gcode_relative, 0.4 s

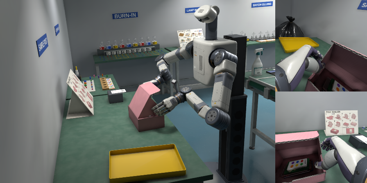R 470 -119 933, 42 52 -74, 88 -41 22, 57, tips 15 11 124, 21 83 125, 4 82 126, -13 82 122, -27 85 109. L 462 117 928, 80 -32 -51, -48 -85 -22, 1, tips 16 -37 123, 22 -57 126, 4 -51 123, -12 -48 121, -27 -50 110. Base. Camera 815 1592 1544, -16 -94 -31, -98 19 -7

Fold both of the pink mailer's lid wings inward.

T1 G91 G1 X-4.1 Y-12.6 Z8.3 A-7.0 B6.5 C12.2 S56.5
T2 G91 G1 X0.0 Y0.0 Z0.0 A0.0 B0.0 C0.0 S0.0
